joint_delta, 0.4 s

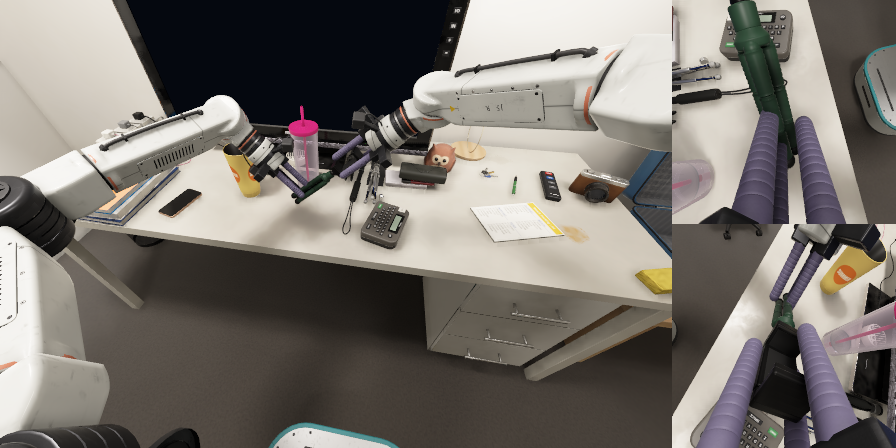R joints 132 11 38 77 30 -59 38, 681 91 238, -1 73 -68, 25 67 70, 41. L joints 99 54 82 83 -22 -85 -43, 673 201 155, 0 -67 -74, -100 0 0, 21. Torso joints 589. Camera 136 16 598, 69 12 -72, 17 -99 0

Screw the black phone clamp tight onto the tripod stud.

R530455431498612474873491 L499500501500500501498496
